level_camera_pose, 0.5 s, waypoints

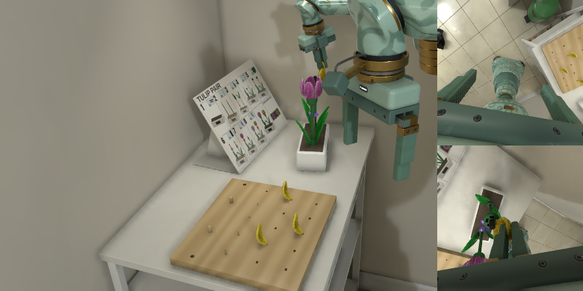R 298 510 1470, 21 98 6, 92 -22 31, 7. L 196 346 587, 0 100 0, -33 0 94, 110. Base. Camera 817, -5 47 88, 100 10 0
R575627617521598506592478531007 L549586397500600500467500594110 B500500500

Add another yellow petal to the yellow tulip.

R575630617521598506592478531005
